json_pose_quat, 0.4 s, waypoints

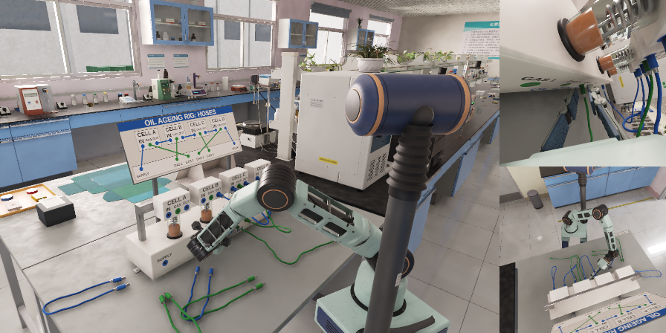R 555 230 68, 69 -65 -31, 12 -32 94, 24. Base. Camera -441 663 727, 83 -43 -34, -45 -89 2
{"arm": {"position": [0.555, 0.230, 0.068], "rotation": [0.519, 0.766, 0.263, 0.273], "gripper": 0.024}, "base": [0.000, 0.000, 0.000]}

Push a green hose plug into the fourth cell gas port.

{"arm": {"position": [0.461, 0.240, 0.098], "rotation": [0.489, 0.835, 0.150, 0.204], "gripper": 0.030}}
